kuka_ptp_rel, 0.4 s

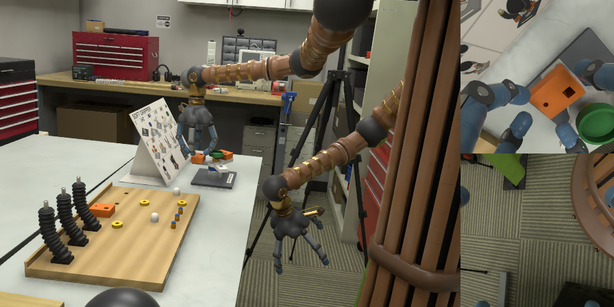R joints 4 36 -106 79 35 -103 -6, 361 17 620, 5 -52 -85, -13 84 -52, 195, tips 0 -110 179, 109 0 179, 0 109 179, -109 0 179. L joints -38 71 96 74 -73 -79 104, 784 230 866, 0 0 -100, 79 -61 0, 71, tips 0 69 179, 24 0 178, 0 -22 177, -45 2 177. Torso joints 414. Base. Camera -601 907 1311, 82 -50 -28, -50 -86 7

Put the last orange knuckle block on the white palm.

R: PTP_REL {A1 -0.17, A2 -0.06, A3 0.07, A4 -0.35, A5 -0.03, A6 0.23, A7 -0.09}
L: PTP_REL {A1 0.45, A2 0.78, A3 -1.33, A4 8.20, A5 0.95, A6 -3.59, A7 -19.42}
L: GRIP(71.7)
L: SET_thumb({thumb_x 0.0, thumb_y 1.2, thumb_z 0.0})
L: SET_middle({middle_x 0.0, middle_y 0.1, middle_z 1.0})
L: SET_ring({ring_x -2.5, ring_y -2.1, ring_z 0.8})
SET_torso({t1 1.7})
